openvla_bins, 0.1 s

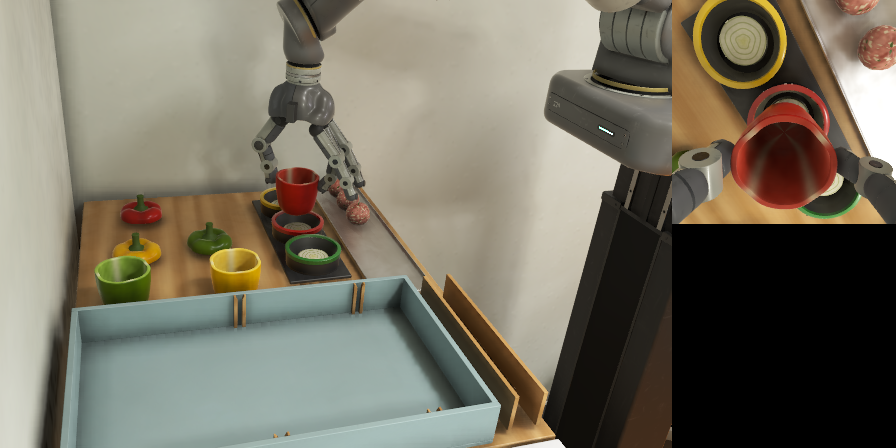R -68 -85 1209, -8 89 45, 97 18 -19, 72, tips 0 -49 176, 30 106 171, 0 46 178, -30 106 170. Camera 596, 7 -89 -45

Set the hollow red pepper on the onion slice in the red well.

129 129 128 128 128 128 96 128 128 128 128 128 128 128 128 128 128 128 128
